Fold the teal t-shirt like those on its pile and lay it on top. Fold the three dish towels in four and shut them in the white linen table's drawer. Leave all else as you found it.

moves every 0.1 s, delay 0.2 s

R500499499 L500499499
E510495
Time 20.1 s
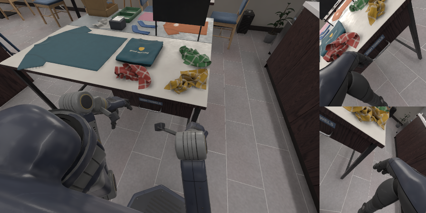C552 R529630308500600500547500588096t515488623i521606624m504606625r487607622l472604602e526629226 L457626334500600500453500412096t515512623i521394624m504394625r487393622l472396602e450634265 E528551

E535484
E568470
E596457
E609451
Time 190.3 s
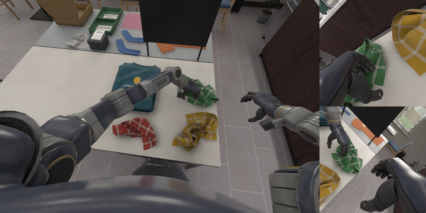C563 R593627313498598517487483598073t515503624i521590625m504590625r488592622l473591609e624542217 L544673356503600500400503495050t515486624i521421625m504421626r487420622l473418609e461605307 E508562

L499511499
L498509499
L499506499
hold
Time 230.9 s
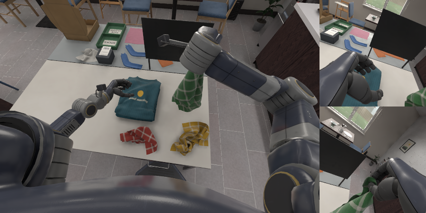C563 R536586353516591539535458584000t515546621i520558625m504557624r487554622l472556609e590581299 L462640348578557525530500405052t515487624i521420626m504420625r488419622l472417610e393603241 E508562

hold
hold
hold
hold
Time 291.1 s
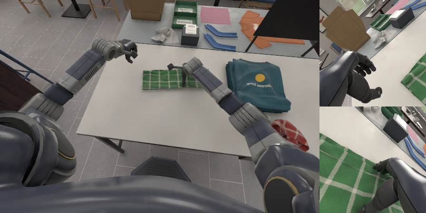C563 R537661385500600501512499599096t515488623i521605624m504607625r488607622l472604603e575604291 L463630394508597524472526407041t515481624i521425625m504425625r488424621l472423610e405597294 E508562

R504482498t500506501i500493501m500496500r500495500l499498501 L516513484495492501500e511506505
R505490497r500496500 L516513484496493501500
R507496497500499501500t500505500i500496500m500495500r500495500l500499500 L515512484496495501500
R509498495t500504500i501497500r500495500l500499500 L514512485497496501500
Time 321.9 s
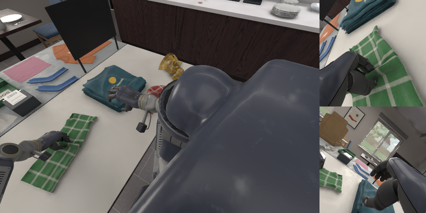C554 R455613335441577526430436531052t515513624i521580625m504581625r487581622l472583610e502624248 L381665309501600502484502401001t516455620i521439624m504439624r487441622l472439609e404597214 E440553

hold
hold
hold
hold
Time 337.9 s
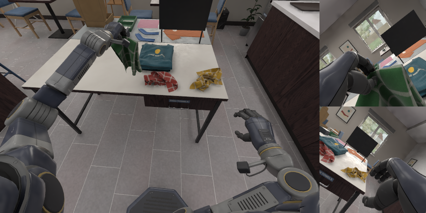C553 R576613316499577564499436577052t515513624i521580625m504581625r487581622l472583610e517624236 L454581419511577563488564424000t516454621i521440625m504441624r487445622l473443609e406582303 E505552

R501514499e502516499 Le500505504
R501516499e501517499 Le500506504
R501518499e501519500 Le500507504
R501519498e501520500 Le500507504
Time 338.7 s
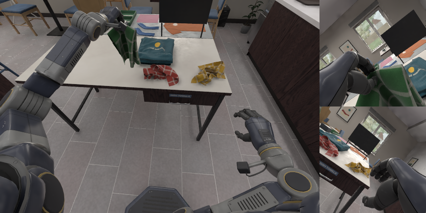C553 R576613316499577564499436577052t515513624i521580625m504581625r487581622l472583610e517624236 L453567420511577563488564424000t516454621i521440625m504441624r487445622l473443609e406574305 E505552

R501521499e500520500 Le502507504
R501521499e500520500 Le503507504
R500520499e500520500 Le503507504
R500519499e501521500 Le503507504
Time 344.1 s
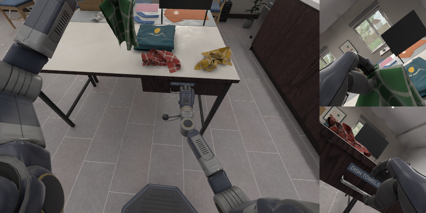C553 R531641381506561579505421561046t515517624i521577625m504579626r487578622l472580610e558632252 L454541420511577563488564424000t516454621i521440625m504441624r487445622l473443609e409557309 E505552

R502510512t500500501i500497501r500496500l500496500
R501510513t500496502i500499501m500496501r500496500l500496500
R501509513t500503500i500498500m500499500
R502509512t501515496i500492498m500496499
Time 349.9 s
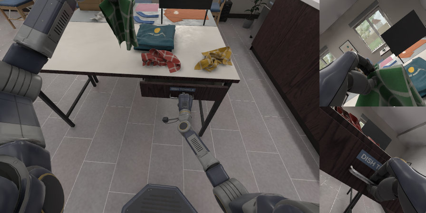C553 R532653384506561579504421561000t515541623i521550625m505546623r488548621l472555610e559631257 L453541419511577563488564424000t516454621i521440625m504441624r487445622l473443609e408557309 E505552

R498498480l502497499
R498498481
R498498481
R498498481
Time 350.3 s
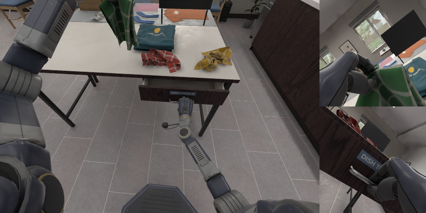C553 R531653375506561579504421561000t515541623i521550625m505546623r488548621l472555609e558633248 L454541419511577563488564424000t516454621i521440625m504441624r487445622l473443609e408557309 E505552

R498498480
R498498480
R498498480
R498498481
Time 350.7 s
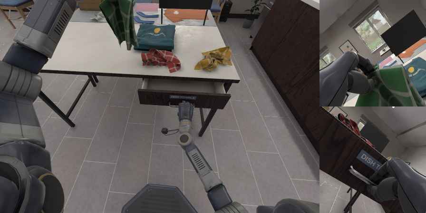C553 R530653367506561579504421561000t515541623i521550625m505546623r488548621l472555609e557634240 L454541419511577563488564424000t516454621i521440625m504441624r487445622l473443609e408557309 E505552

R498498481
R498498480
R498498480
R498498480
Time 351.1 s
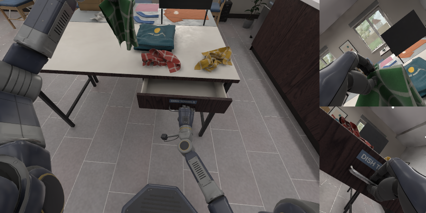C553 R530653360506561579504421561000t515541623i521550625m505546623r488548621l472555609e555634232 L454541419511577563488564424000t516454621i521440625m504441624r487445622l473443609e408557309 E505552

R498498480
R498498481
R498498482
R499498484
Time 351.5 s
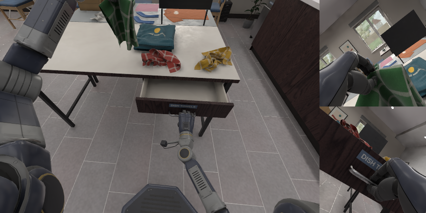C553 R529653352506561579504421561000t515541623i521550625m505546623r488548621l472555609e554633224 L454541419511577563488564424000t516454621i521440625m504441624r487445622l473443609e409557309 E505552

R499498488t506529485
Rl501497499
hold
hold
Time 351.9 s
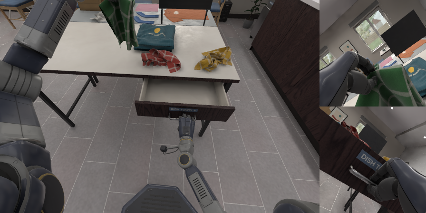C553 R529653347506561579504421561000t515541623i521550625m505546623r488548621l472555609e553631218 L454541420511577563488564424000t516454621i521440625m504441624r487445622l473443609e409557309 E505552

R499498494
R499498489l502497499
R499498486
R499498486
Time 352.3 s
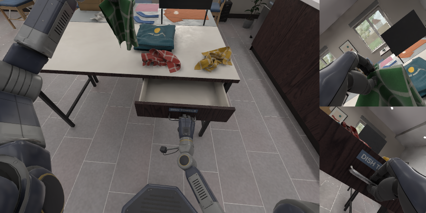C553 R529653345506561579504421561000t515541623i521549625m505546623r488548621l472555609e553631217 L454541420511577563488564424000t516454621i521440625m504441624r487445622l473443609e409557309 E505552

R499498487
R499498487
R499498487
R499498486
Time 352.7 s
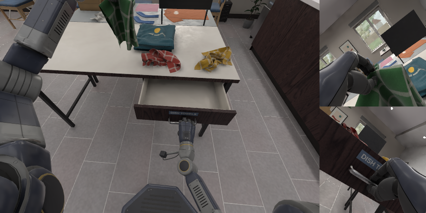C553 R528653340506561579504421561000t515541623i521549625m505546623r488548621l472555609e553630212 L454541420511577563488564424000t516454621i521440625m504441624r487445622l473443609e409557309 E505552

R499498486
R499498487l501497499
R499498487
R499498488
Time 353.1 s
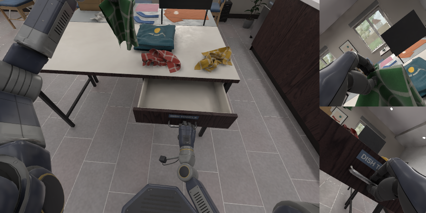C553 R528653335506561579504421561000t515541623i521549625m505546623r488548621l472555609e553628208 L454541420511577563488564424000t516454621i521440625m504441624r487445622l473443609e409557309 E505552

R499498492
hold
hold
Rl502497499
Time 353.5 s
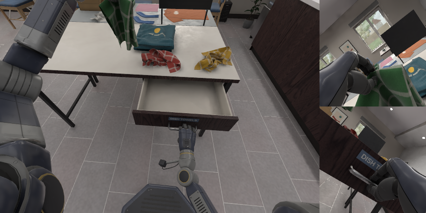C553 R528653332506561579504421561000t515541623i521549625m505546623r488548621l472555609e554626205 L454541420511577563488564424000t516454621i521440625m504441624r487445622l473443609e409557309 E505552

hold
hold
R499498494
R499498490
R499498488
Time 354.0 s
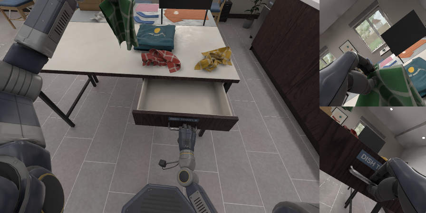C553 R528653331506561579504421561000t515541623i521550625m505546623r488548621l472555609e554626205 L454541420511577563488564424000t516454621i521440625m504441624r487445622l473443609e409557309 E505552

R499498488
R499498488
R499498488
R499498488
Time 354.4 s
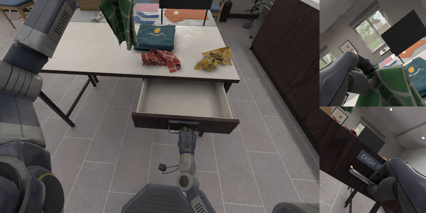C553 R527653327506561579504421561000t515541623i521549625m505545623r488548621l472555609e554625201 L454541420511577563488564424000t516454621i521440625m504441624r487445622l473443609e409557309 E505552

R499498489l501497499
R499498493
hold
hold
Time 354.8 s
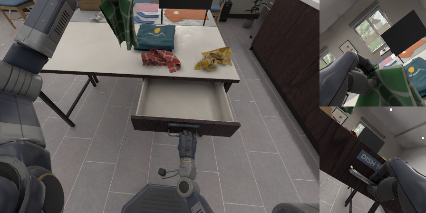C553 R527653323506561579504421561000t515541623i521549625m505545623r488548621l472555609e555623198 L454541420511577563488564424000t516454621i521440625m504441624r487445622l473443609e409557309 E505552

hold
R499498495i498481491
R499498491l502497499
R499498489
R499498489
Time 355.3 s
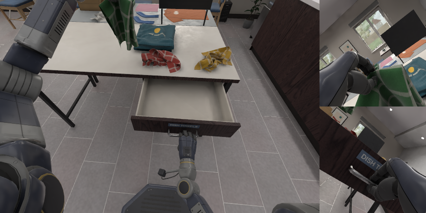C553 R527653322506561579504421561000t515541623i521550625m505545623r488548621l472555609e555623198 L454541420511577563488564424000t516454621i521440625m504441624r487445622l473443609e409557309 E505552

R499498490
R499498490
R499498490
R499498490
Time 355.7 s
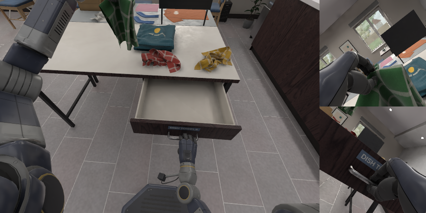C553 R527653319506561579504421561000t515541623i521550625m505545623r488548621l472555609e556621195 L454541420511577563488564424000t516454621i521440625m504441624r487445622l473443609e409557309 E505552

R499498493i498480490
hold
hold
hold
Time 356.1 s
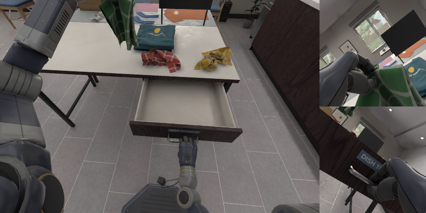C553 R526653315506561579504421561000t515541623i521550625m505545623r488548621l472555609e557619193 L454541420511577563488564424000t516454621i521440625m504441624r487445622l473443609e409557309 E505552

hold
hold
Rl501497499
Rt503517494i499489496m500498499r500498499l501498500
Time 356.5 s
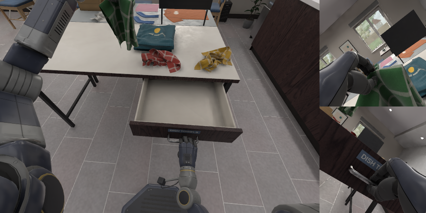C553 R526653315506561579504421561000t515541623i521549625m505545623r488548621l472555609e557619193 L454541420511577563488564424000t516454621i521440625m504441624r487445622l473443609e409557309 E505552

Rt500502500i500499500m500499500r500499500l501500500
Rt500499500i500501500m500501500r500501500l500501500
Rt500499499i500505501m500503500r500503500l500502500
Rt500498499i500505501m500505500r500504499l500505500
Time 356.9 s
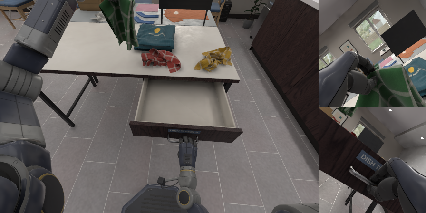C553 R526653315506561579504421561000t515539624i521551626m505545623r487548621l472555609e557619193 L454541420511577563488564424000t516454621i521440625m504441624r487445622l473443609e409557309 E505552

Rt500494500i500509500m500511502r500508500l500507500
Rt500484500i500518499m500515501r500518501l500511500
Rt500486500i500517499m500514501r500515501
Rt500493500i500510499m499512501r500511500l500508500
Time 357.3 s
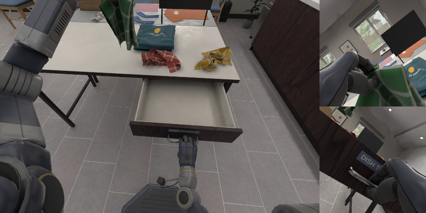C553 R526653315506561579504421561002t515536624i521555627m505551623r487553621l472560609e557619193 L454541420511577563488564424000t516454621i521440625m504441624r487445622l473443609e409557309 E505552

hold
Ri500499500
Rt500501500r500501500
Rm500501500
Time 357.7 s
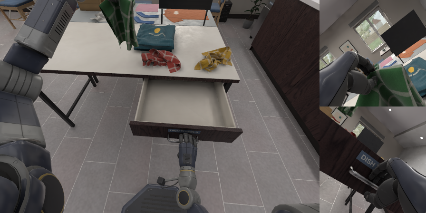C553 R526653315506561579505421561030t515524624i521570625m504567625r487568622l472570609e557619193 L454541420511577563488564424000t516454621i521440625m504441624r487445622l473443609e409557309 E505552

hold
hold
R500496492l500501500
R500491485t500499500i500501499m500501500r500501500
R500486482i500501499
